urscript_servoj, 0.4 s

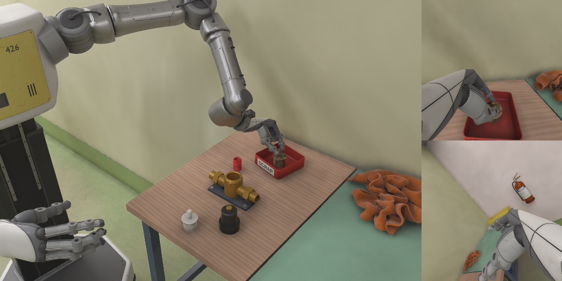R joints 32 35 -15 90 -83 40 -151, 677 -85 1130, -2 98 -18, 99 4 11, 104, tips 9 -10 133, 25 112 135, 7 113 135, -11 113 131. L joints 59 85 -95 97 -150 64 -6, 559 634 863, 61 12 -78, 19 -98 0, 4, tips 16 -36 133, 17 -64 135, 7 -49 67, -11 -47 60. Torso joints 754. Base. Camera 1276 -284 1665, -63 55 -55, 67 74 -3
servoj([0.5640, 0.6021, -0.2591, 1.5695, -1.4565, 0.6918, -2.6275]) # right
rq_move(0) # right
set_thumb([0.009, -0.010, 0.133]) # right
set_index([0.025, 0.112, 0.135]) # right
set_middle([0.007, 0.113, 0.135]) # right
set_ring([-0.011, 0.113, 0.131]) # right
servoj([1.0353, 1.4823, -1.6497, 1.6927, -2.6128, 1.1101, -0.1107]) # left
rq_move(245) # left
set_thumb([0.016, -0.036, 0.133]) # left
set_index([0.017, -0.064, 0.135]) # left
set_middle([0.007, -0.049, 0.067]) # left
set_ring([-0.011, -0.047, 0.060]) # left
set_torso([0.754])
set_base([0.000, 0.000, 0.0000])

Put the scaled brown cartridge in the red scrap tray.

servoj([1.0691, 1.5307, -1.6351, 1.7475, -2.5837, 1.1315, -0.1539]) # left
rq_move(223) # left
set_thumb([0.015, -0.030, 0.133]) # left
set_index([0.016, -0.071, 0.135]) # left
set_middle([0.006, -0.047, 0.077]) # left
set_ring([-0.011, -0.044, 0.067]) # left
set_base([0.000, 0.000, -0.0002])
